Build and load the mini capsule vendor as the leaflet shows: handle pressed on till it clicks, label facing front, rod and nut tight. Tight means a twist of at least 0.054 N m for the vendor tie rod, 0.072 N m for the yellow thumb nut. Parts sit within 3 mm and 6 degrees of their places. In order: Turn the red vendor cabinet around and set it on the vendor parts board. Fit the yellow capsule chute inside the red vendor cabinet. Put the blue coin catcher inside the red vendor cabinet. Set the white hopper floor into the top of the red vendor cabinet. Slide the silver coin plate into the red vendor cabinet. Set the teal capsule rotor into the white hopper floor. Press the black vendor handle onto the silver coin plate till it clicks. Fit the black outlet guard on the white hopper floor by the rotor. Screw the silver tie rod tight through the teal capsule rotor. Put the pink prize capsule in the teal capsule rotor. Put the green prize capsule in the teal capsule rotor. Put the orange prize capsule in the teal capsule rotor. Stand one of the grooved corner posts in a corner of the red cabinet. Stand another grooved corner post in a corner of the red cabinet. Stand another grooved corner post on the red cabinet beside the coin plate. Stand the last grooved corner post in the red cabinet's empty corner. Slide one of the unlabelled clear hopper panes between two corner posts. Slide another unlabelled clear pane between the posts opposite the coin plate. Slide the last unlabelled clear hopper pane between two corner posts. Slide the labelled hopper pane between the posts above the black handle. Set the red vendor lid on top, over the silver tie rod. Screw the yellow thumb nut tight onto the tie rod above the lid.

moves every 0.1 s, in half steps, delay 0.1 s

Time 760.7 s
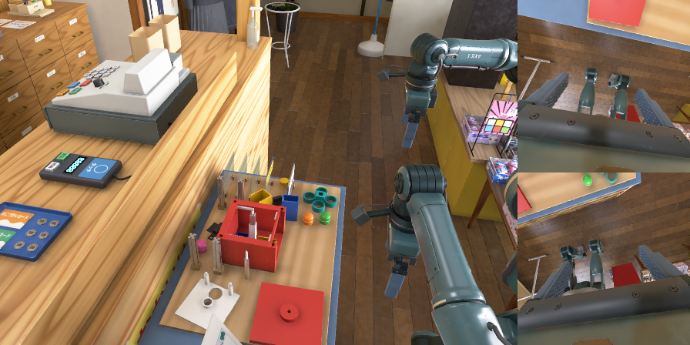C538 R599635465500600500526500596110e671594483 L570656375499600500526500597110e577623303

hold
R500496500 L500496500
R500488500e500488500 L500488500e500488500
R500476500e500474500 L500476500e500476500
R500464500e500462500 L500464500e500464500
R500456500e500458500 L500456500e500458500
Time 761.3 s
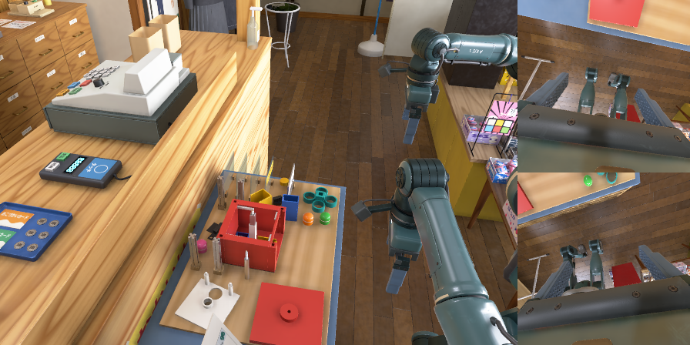C538 R599631466500600499526501596110e671591483 L570652375499600500526500597110e577621303

R500448500e499454498 L500448500e501452502
R500448500e499454498 L500448500e501452502
R500454500e499456498 L500454500e500456500
R500458500e500458500 L500458500e500458500
R500458500e500458500 L500458500e500458500
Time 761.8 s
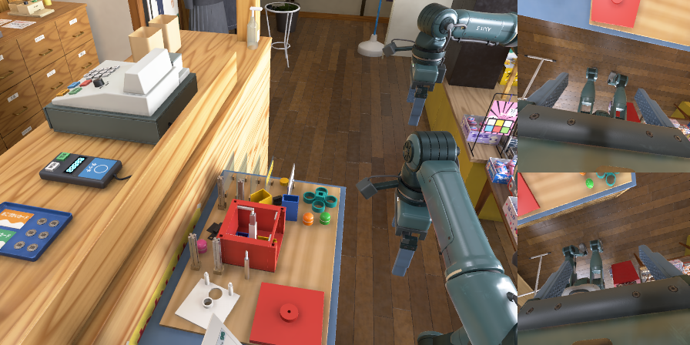C538 R599618466500600499526500596110e671580483 L570639375499600500526500597110e577609304

R500458500e500458500 L500458500e500458500
R500458500e500458500 L500458500e500458500
R500460500e500458500 L500460500e500458500
R500460500e500458500 L500460500e500458500
R500460500e500458500 L500460500e500458500
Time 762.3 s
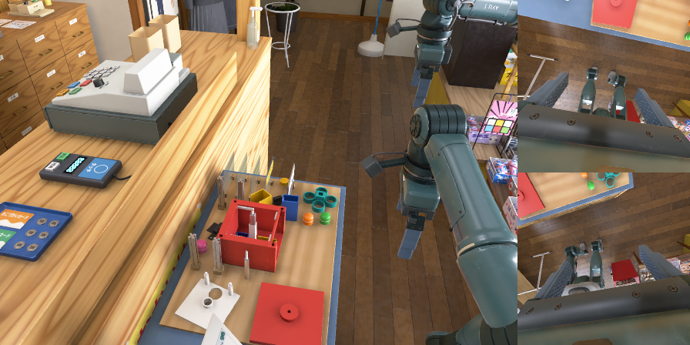C538 R599607466500600499526501596110e671568483 L570628375499600500526500597110e577597304

R500458500e500458500 L500458500e500458500
R500458500e500458500 L500458500e500458500
R500458500e500458500 L500458500e500458500
R500458500e500458500 L500458500e500458500
R500462500e501460502 L500462500e500460500
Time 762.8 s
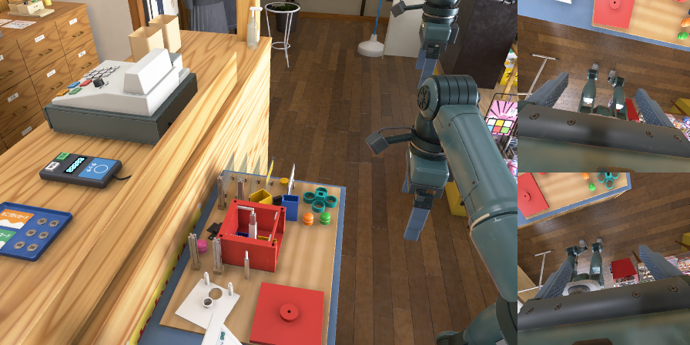C538 R599596466500600499526501596110e671557483 L570617375499600500526500597110e577586304

R500468500e500462504 L500468500e499464498
R500480500e500472504 L500482500e498474496
L500492500
hold
hold
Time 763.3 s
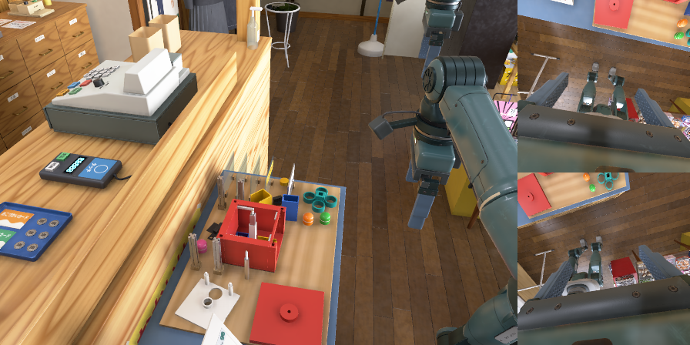C538 R599590465500600500526500596110e671549484 L570612375499600500526500597110e577578303

hold
hold
B500500501
B503498507
B507496518
B512494532
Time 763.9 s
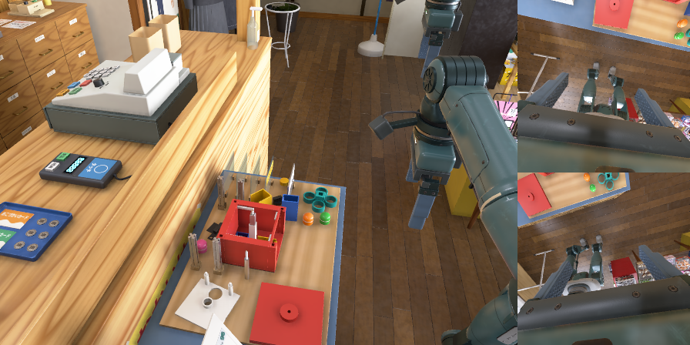C538 R598590465500600500526501597110e670549484 L570611374499600500525500597110e577578303

B516491544
B520489554
B523488562
B526487569
B528485575
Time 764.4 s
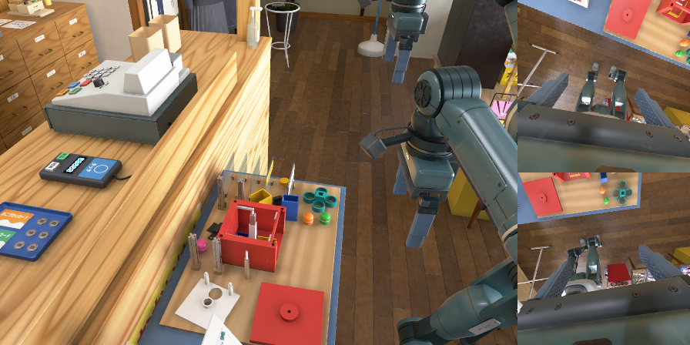C538 R576590458500600499509501600110e644549488 L563611364499600500509500600110e582578294

B529485578
B529485579
B529486578
B527486574
B525487568
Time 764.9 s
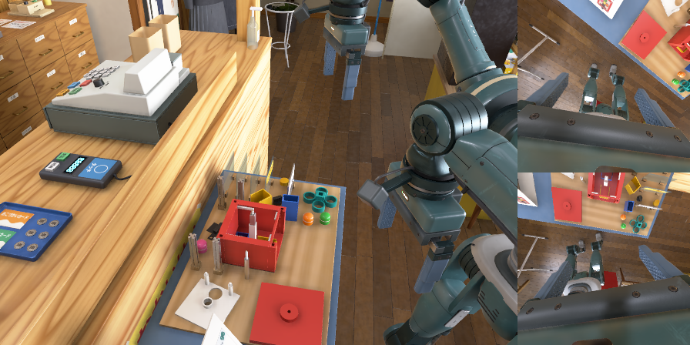C538 R542590437500600500481501598110e599549485 L556611343499600500480500598110e594578282

B522488560
B519490551
B515492540
B510494528
B505497516
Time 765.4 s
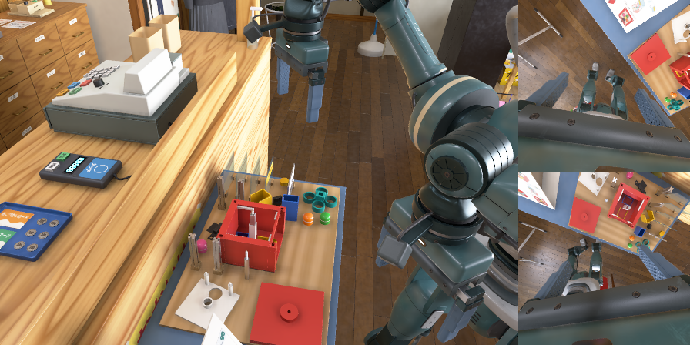C538 R521590416500600500461500592110e567549475 L555611327499600500460500592110e605578275

hold
hold
hold
hold
hold
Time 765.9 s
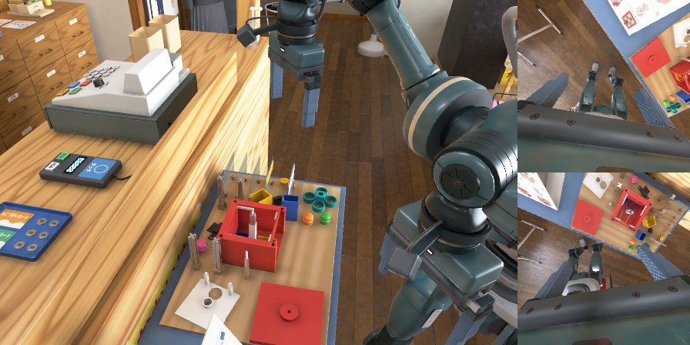C538 R519590413500600500458500591110e563549473 L556611325499600500457500591110e607578274

hold
hold
E493502
E471507
E440515
E412521
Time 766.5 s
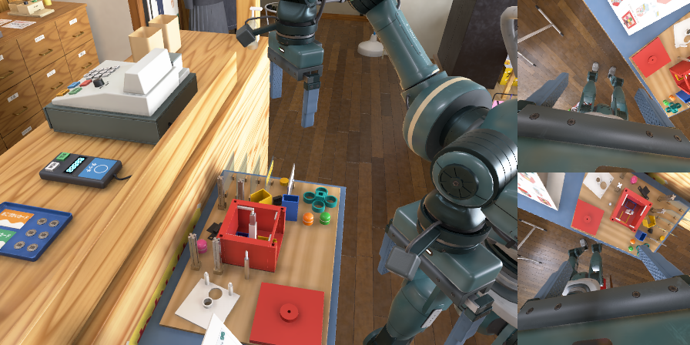C538 R519590413500600500458501591110e563549473 L555611325499600500457500590110e607578274

E402524
E413521
E443514
hold
hold
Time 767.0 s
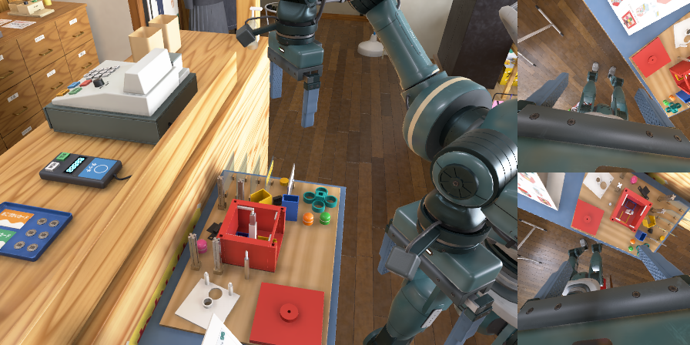C538 R519590413500600500458501591110e563549473 L555611325499600500457500591110e607578274

hold
hold
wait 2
R499498502500506500460
R496502507500516500460
R492528515500530500460
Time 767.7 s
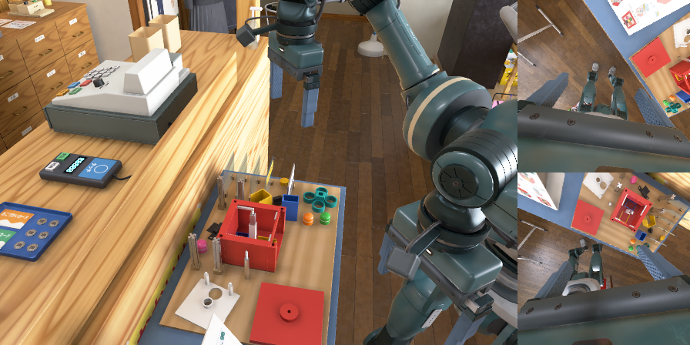C538 R519590413500600500458501591110e563549473 L555611325499600500457500590110e607578274

R488560524500546500460
R484586531500560500460
R480600534500570500462
R480604534500574500500
R481606536500574500500
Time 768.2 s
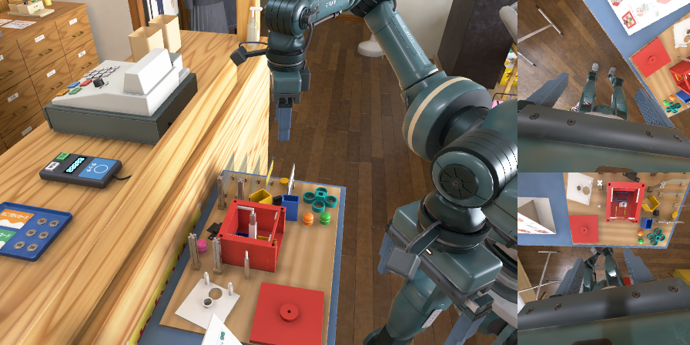C538 R516607419500600500504500600060e563553478 L555611325499600500457500591110e607578274

R482598534500568500500
R483590529500562500500
R486572525500552500500
R489558520500542500500
R489560520501542502500
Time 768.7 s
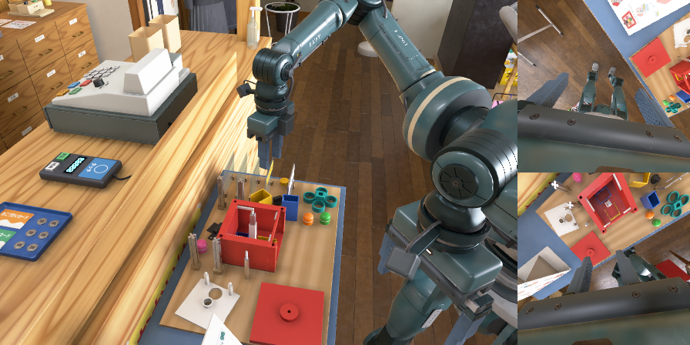C538 R511631428501600500560500580040e561558482 L555611325499600500457500590110e607578274

R488572524501550502500
R485588529500562500500e481510493
R482600534500570500500e474514486
R479604537500574500500e467518484
R479604537498574501500e462524481
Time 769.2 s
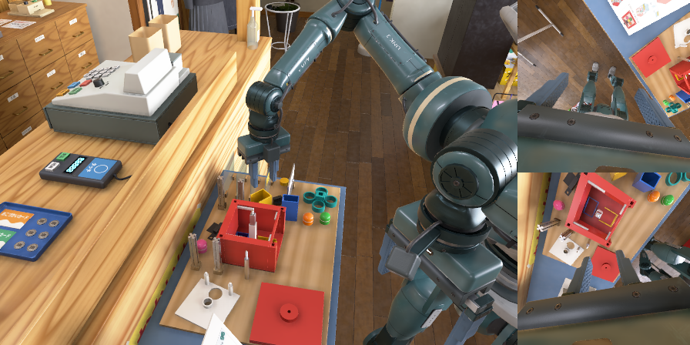C538 R507653435500600500591499541040e556561480 L555611325499600500457500590110e607578274

R481602536500572500500e459528480
R482594532500564500500e461532479
R487574522501548502500e468530482
R493552514501528502500e478522487
R497526505501512502500
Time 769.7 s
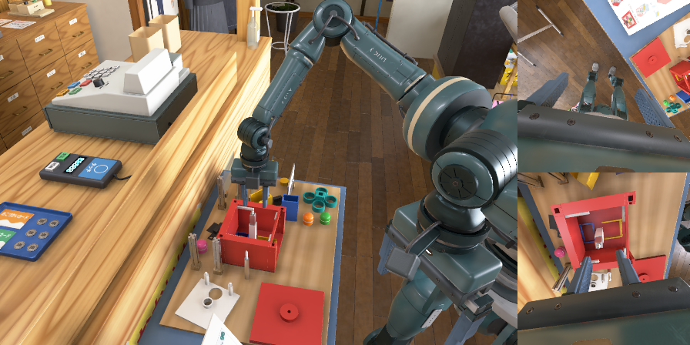C538 R503676444501600500599499486040e546569475 L555611325499600500457500590110e607578274

R498508501500504500500
hold
R500500500
R501502502
R497514505
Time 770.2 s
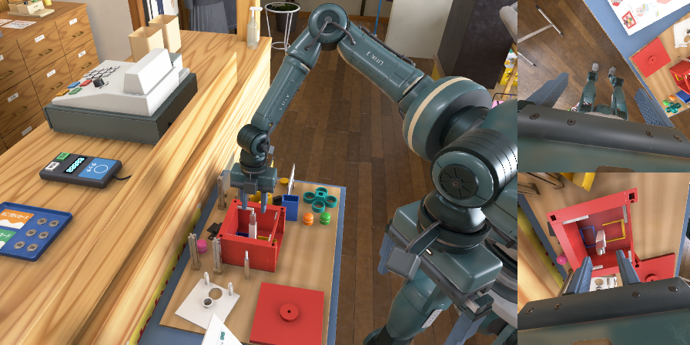C538 R502681445500600500597500477040e544570474 L555611325499600500457500591110e607578274

R494528508499500502500
R494542508
R497550503
R500550500
R500542500
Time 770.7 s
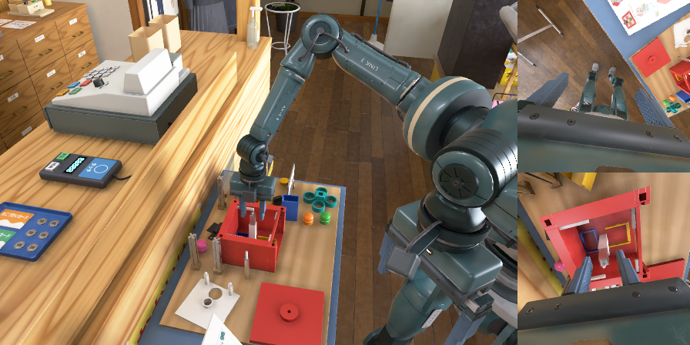C538 R502691446499600500597500478040e541576473 L555611325499600500457500590110e607578274

R500524500
R499508498500500500460
hold
hold
hold
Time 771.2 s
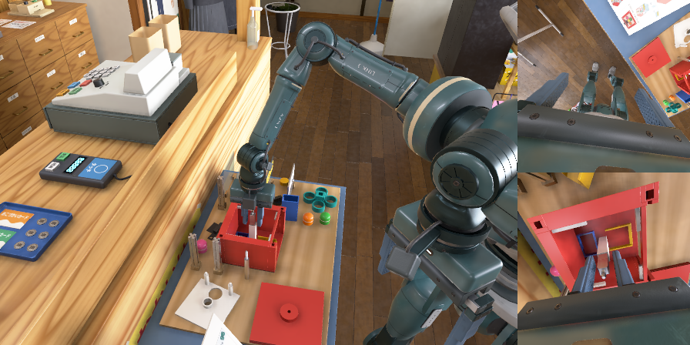C538 R502695446499600500597500478025e538579471 L555611325499600500457500590110e607578274

hold
hold
R501496502
R501476502
R501452502
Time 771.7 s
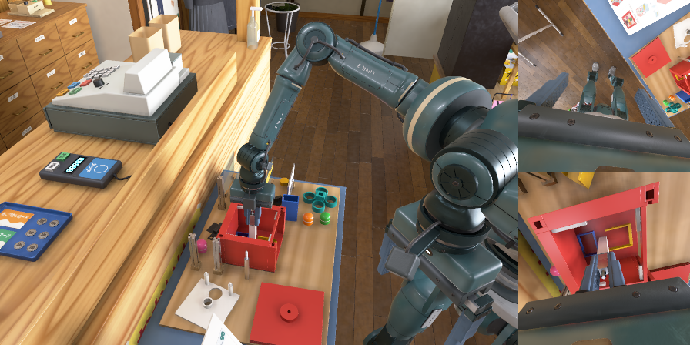C538 R502695446500600500597500478014e538579471 L555611325499600500457500590110e607578274

R497424497
R496400493
R497400495501498504500
R497408497
R498414499
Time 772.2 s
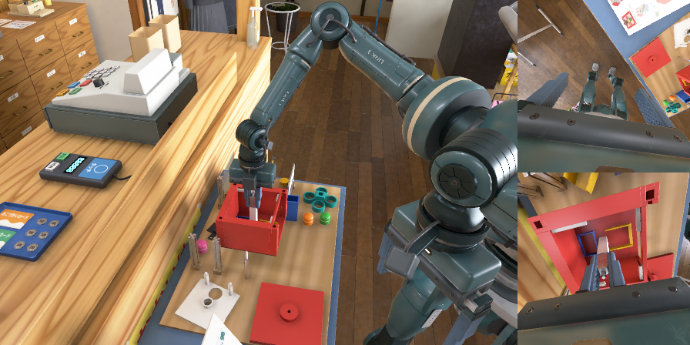C538 R502677446501600500598499478014e546570476 L555611325499600500457500590110e607578274

R498414499
R499414498501494504500
R503418497501486504500
R507442496499468502500e526484512
R511472495499454502500
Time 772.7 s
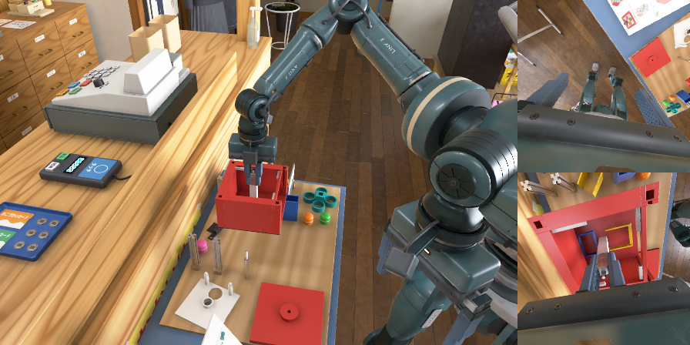C538 R502658446501600500599499485014e555562480 L555611325499600500457500591110e607578274

R515496496501446502500
R513502494501446504500
R515504494499448504500
R515504494499448502500
R517506495501446502500
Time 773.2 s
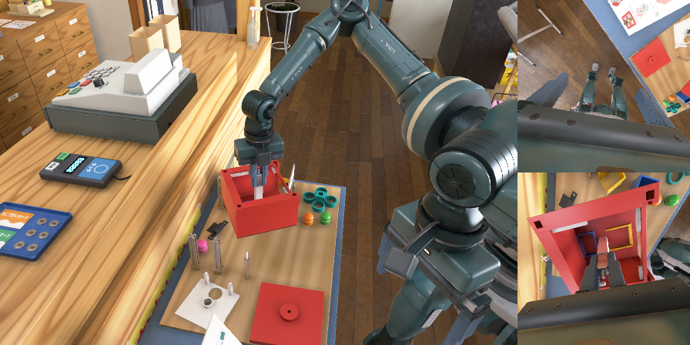C538 R506661445500600500594500535014e557565484 L555611325499600500457500590110e607578274

R515506496501446502500
R515506496499446502500
R515504494499448502500
R515504494499448502500
R517506493498446501500e500514506
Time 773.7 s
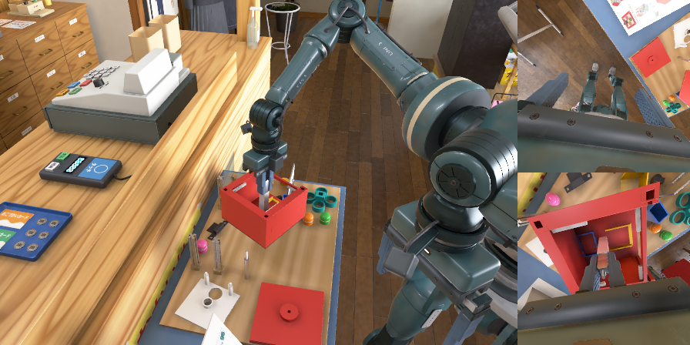C538 R510665444500600500565500576014e557570488 L555611325499600500457500590110e607578274

R515510496498446501500e499512504
R515516496501448502500e495516503
R512526497499460502500e490522501
R509536495498476501500
R505538497498490501500
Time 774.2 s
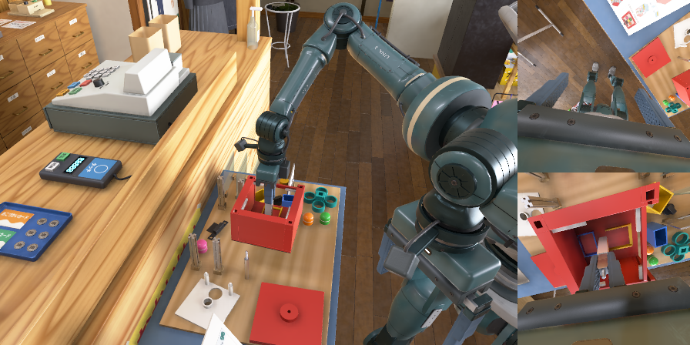C538 R513673444500600500525500597014e555574489 L555611325499600500457500591110e607578274

R501534498
R499532498
R501532498
R501532498
R501532498
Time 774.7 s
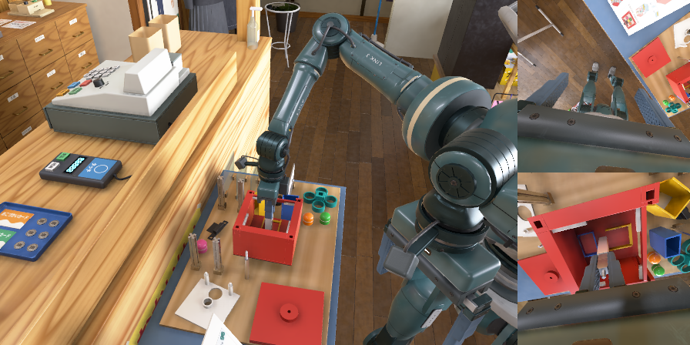C538 R513686444500600500523500597014e549579486 L555611325499600500457500590110e607578274

R500526500
R502518499
R501512498
R501506498
R501498498
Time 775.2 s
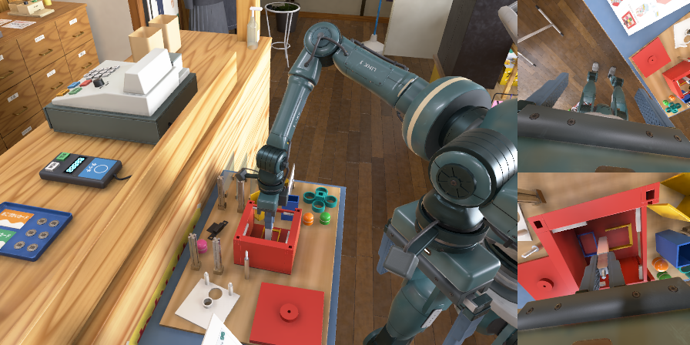C538 R513695444500600500523500597014e545583483 L555611325499600500457500590110e607578274

hold
hold
R501502498500498500516
hold
hold
hold
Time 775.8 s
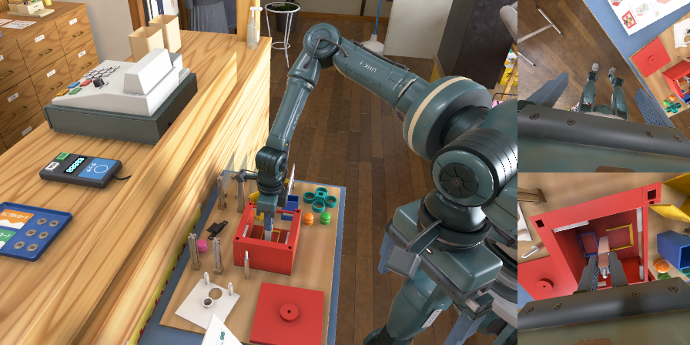C538 R513695443500600500522500598023e544584482 L556611325499600500457500591110e607578274

hold
hold
R502486501
R502462501
R501436504500502500500
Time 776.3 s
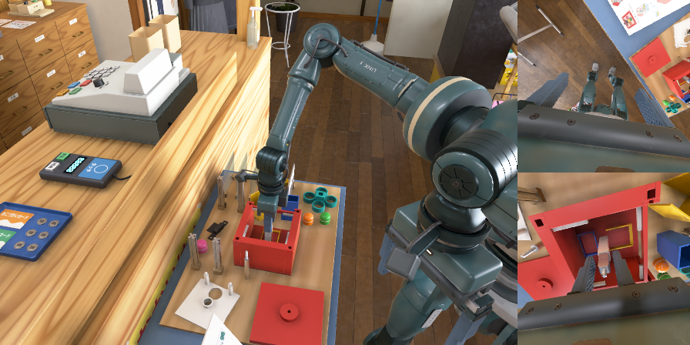C538 R513695443500600500522500598030e544583483 L555611325499600500457500590110e607578274

R500414508500504500500
R501416518500508500500
R501440535500518500500
R500480556500528500500e541492530
R498516577499540498500
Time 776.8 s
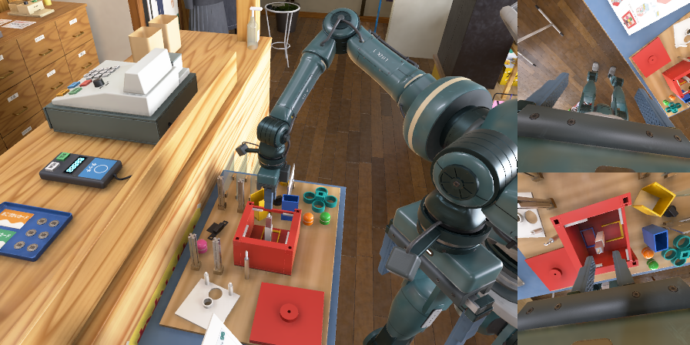C538 R513676447499600500529500596030e556578492 L556611325499600500457500591110e607578274

R496544594499548498487
R497564604501552498500
R496570602502552499500
R496564594500548500500
R497554573500538500500
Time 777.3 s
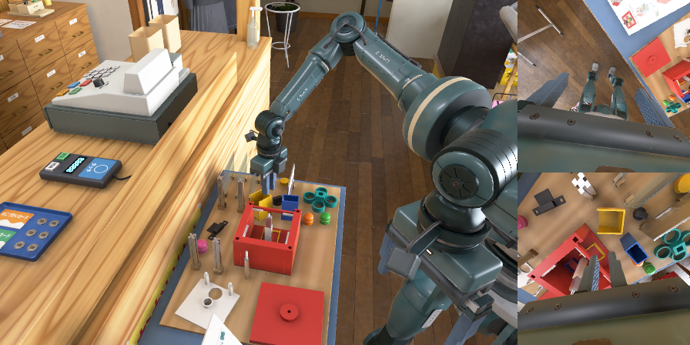C538 R513685469501600500562500578017e562583499 L555611325499600500457500590110e607578274

R498542546502524499500
R499526521
R500510506501502502500
hold
hold
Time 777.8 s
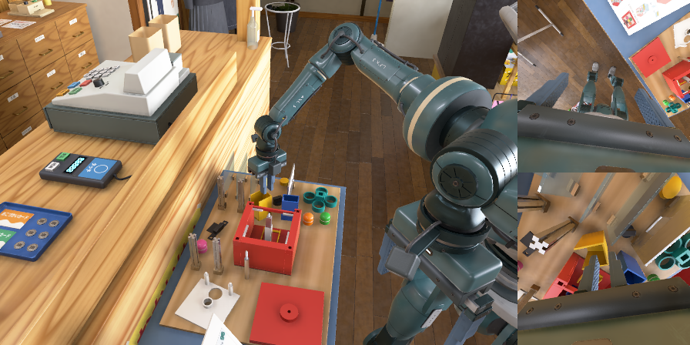C538 R512697483500600500579500561017e563589501 L555611325499600500457500590110e607578274

hold
hold
R498500501e508514508
Re517528516
Re519526516
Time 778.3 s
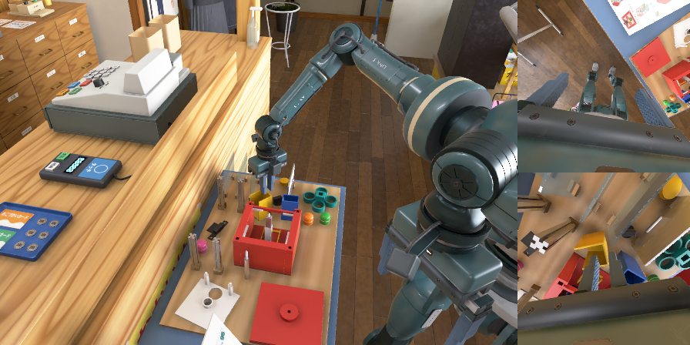C538 R512697483500600500579500561017e564590501 L555611325499600500457500590110e607578274

Re516522512
Re513522511
R499498498
Re508516506
R500500500
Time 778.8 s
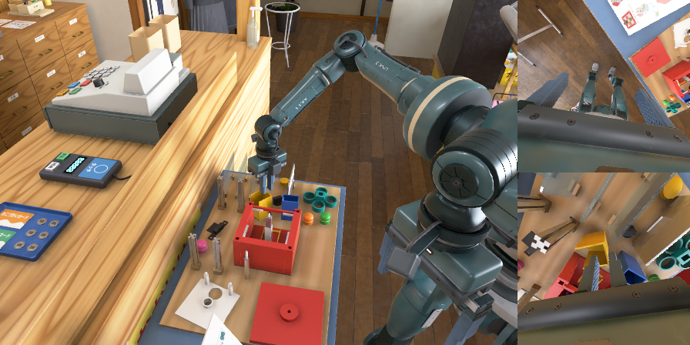C538 R512696483500600500579500561017e567595505 L555611325499600500457500591110e607578274

Re508520506
hold
Re505516505
hold
R498500499
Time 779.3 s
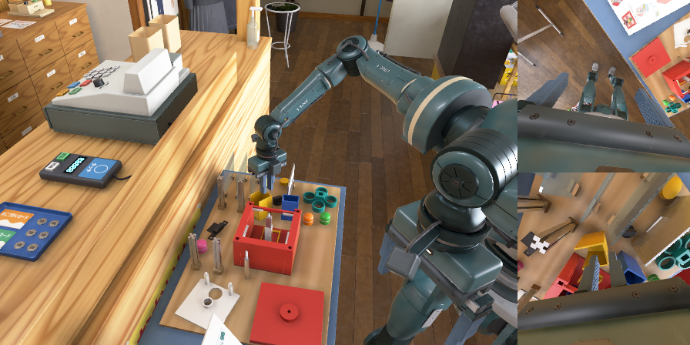C538 R512697483500600500579500561017e570599506 L555611325499600500457500591110e607578274

hold
hold
R500474500
R500450500500504500500
R498444499500526500500
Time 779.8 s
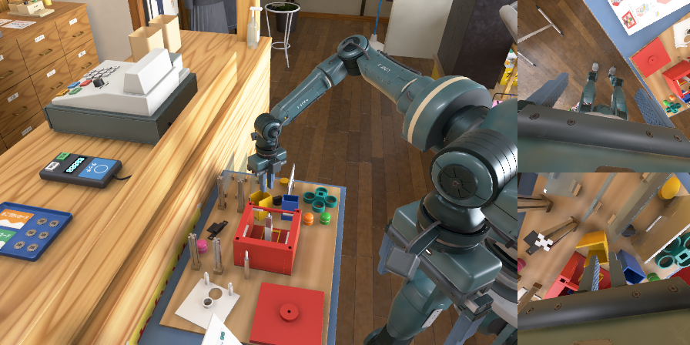C538 R512693483500600500579500561017e570599506 L555611325499600500457500590110e607578274

R497456497500550500500
R493472498502566499500
R493484498500572500540e502506501
R493490496500576500540
R493490496500576500540
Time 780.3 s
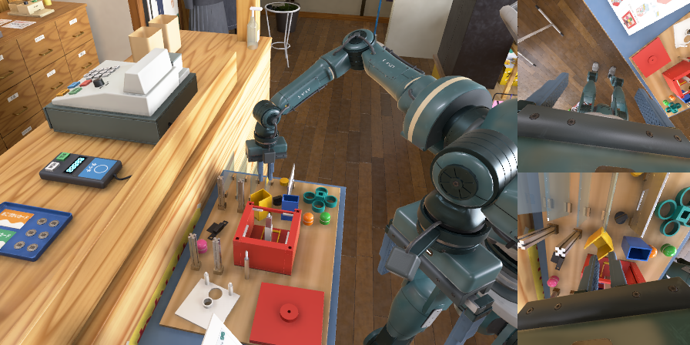C538 R511685483500600500598500521017e573595507 L555611325499600500457500590110e607578274

R493490496499576498532
R493490496500576500500
R493490498500574500500
R493490498500574500500
R493494498500568500500
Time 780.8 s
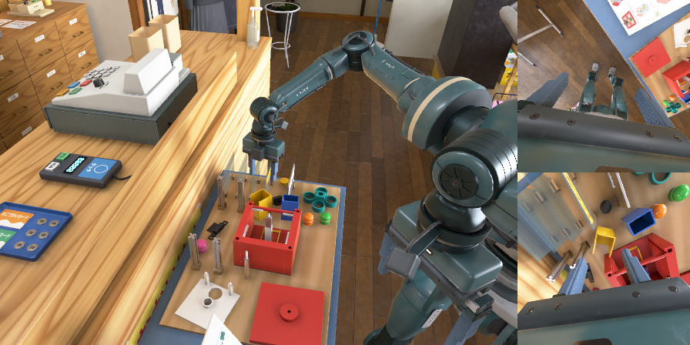C538 R509682482500600500585500447058e572596507 L555611325499600500457500591110e607578274

R495504497500556500500
R497538497500536500500
R497568497500518500500
R499574498
R500558500
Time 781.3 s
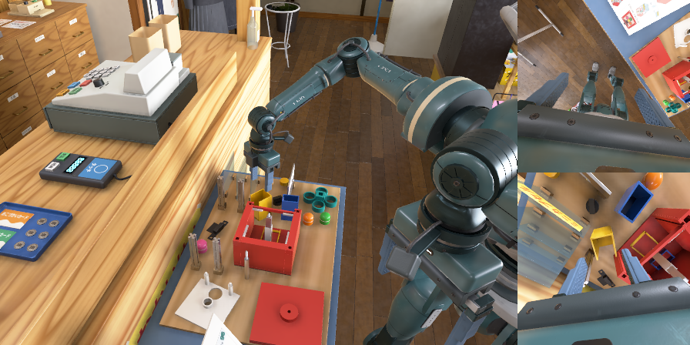C538 R508691481500600501561500420058e570600506 L555611325499600500457500591110e607578274

R500532500
hold
hold
hold
R502518499
R502536499500502500500
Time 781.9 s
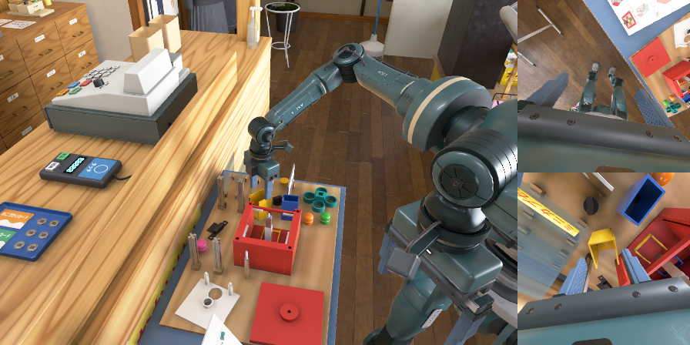C538 R508696481500600501561501421058e568604505 L555611325499600500457500590110e607578274

R502542499
R500536500
R500522500
R500508500500500500460
R500500500500500500460
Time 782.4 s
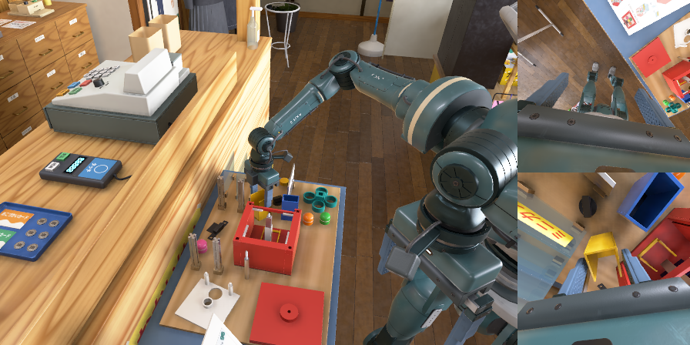C538 R508705481500600501560501420058e566608504 L555611325499600500457500590110e607578274

R500498500500500500460
R500498500500500500460
R500500500500500500490
R499500498500500500490
R499496498500500500490
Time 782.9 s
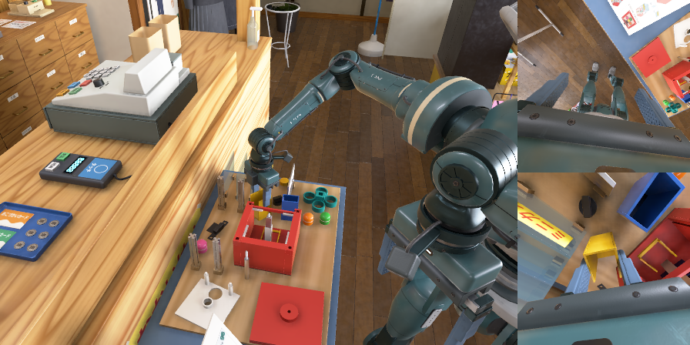C538 R508705481500600501560501420043e566608504 L555611325499600500457500590110e607578274

R500474500
R501448502
R501418502
R502396499
R502378499500504500500
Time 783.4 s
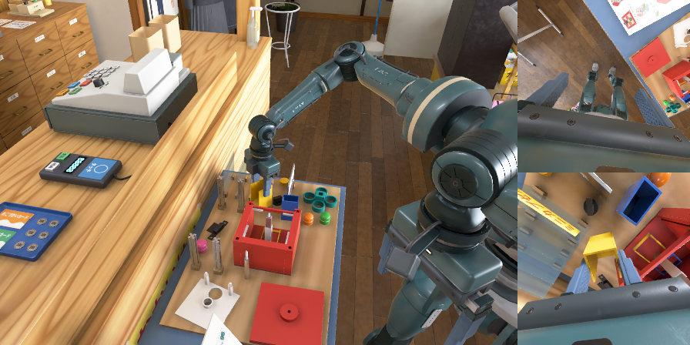C538 R508692481500600501560501420043e568603506 L555611325499600500457500590110e607578274

R503378497500512500500
R505400488500536500500
R506428478499556498500e516488504
R506462476499560498500e505504503
R504484478500558500500
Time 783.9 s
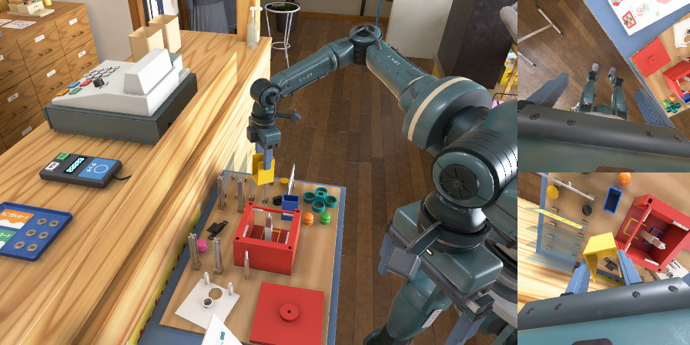C538 R509666477500600501534501406043e575592507 L555611325499600500457500590110e607578274

R506496478500562500500
R505496474500568500500
R507496471498570501500
R507496471498572501500
R506496476500568500500
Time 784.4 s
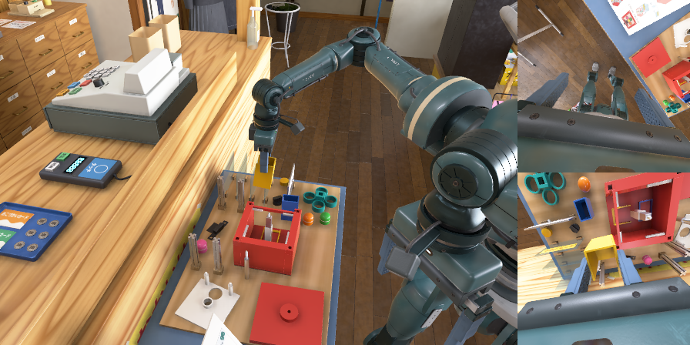C538 R511665471500600500474500403043e574593507 L555611325499600500457500590110e607578274

R506496478500562500500
R506496476500562500500
R508496475500564500500
R508496475500568500500
R507494473498572501500
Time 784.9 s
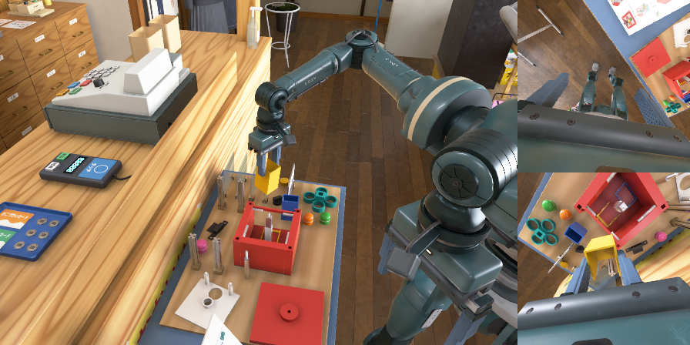C538 R513664464500600501424500435043e573595507 L555611325499600500457500590110e607578274

R505496474498570499500
R505496474499566498500
R506498476500562500500
R506502478500558500500
R506516478498558501500
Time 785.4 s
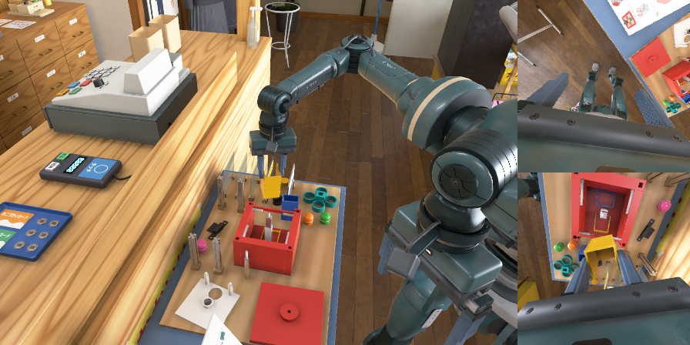C538 R514663457500600500401500490043e570598506 L555611325499600500457500590110e607578274

R504532478500554500500
R505548486500536500500
R500554494500516500500
R499550498
R499542498
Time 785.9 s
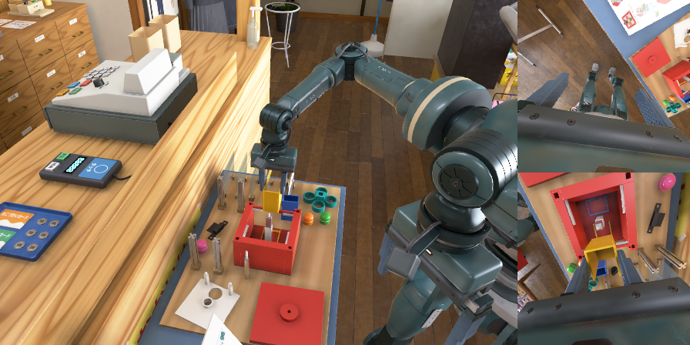C538 R515674453500600500402500522043e567602505 L555611325499600500457500590110e607578274

R500526500
hold
hold
hold
hold
R498500494488502501500
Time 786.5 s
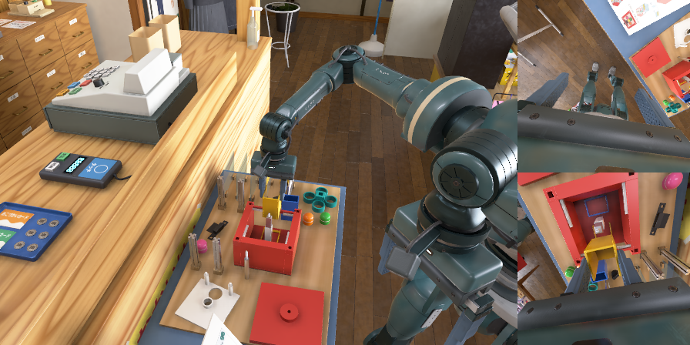C538 R515678454500600501402500522043e566604505 L555611325499600500457500590110e607578274

R499502490480502503500
R500506494485502504500
R501510498
R501508502498500501500
R499504504
